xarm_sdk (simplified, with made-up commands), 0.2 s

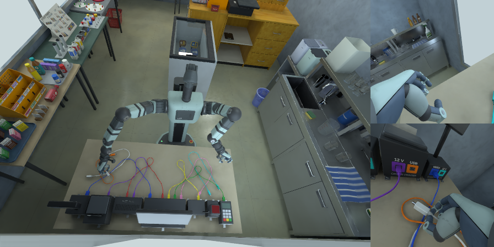R 492 -570 44, 19 29 -94, 60 -79 -12, 0, tips 15 32 90, 16 45 91, 5 38 53, -8 35 48. L 456 312 134, 42 0 -91, 0 -100 0, 22, tips 14 -16 90, 14 -63 91, 6 -36 62, -8 -34 56. Base. Camera 897 -157 1336, -55 12 -83, 4 99 12
right.set_servo_cartesian([492.1, -569.7, 43.5, -172.5, -18.9, 34.5])
right.set_gripper_position(0)
right.move_thumb(15.1, 31.8, 89.6)
right.move_index(15.8, 44.8, 91.0)
right.move_middle(5.4, 37.6, 52.7)
right.move_ring(-8.3, 35.2, 47.5)
left.set_servo_cartesian([456.3, 312.2, 133.7, 179.9, -25.1, 0.1])
left.set_gripper_position(230)
left.move_thumb(13.6, -15.6, 90.3)
left.move_index(13.5, -63.5, 91.4)
left.move_middle(5.6, -36.5, 62.1)
left.move_ring(-8.2, -33.9, 55.8)
base.move(0.0, 0.0, 0.0)

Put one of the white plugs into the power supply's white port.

right.set_servo_cartesian([492.2, -566.5, 48.1, -173.2, -18.9, 34.2])
right.move_thumb(16.0, 39.8, 85.2)
right.move_index(17.8, 36.9, 86.7)
right.move_middle(5.4, 37.1, 53.3)
right.move_ring(-8.3, 36.2, 46.5)
left.set_servo_cartesian([456.2, 312.2, 133.8, 179.9, -25.1, 0.1])
left.set_gripper_position(237)
left.move_thumb(13.7, -15.5, 90.2)
left.move_index(13.6, -63.5, 91.4)
left.move_middle(5.6, -36.5, 62.2)
left.move_ring(-8.2, -33.9, 55.9)
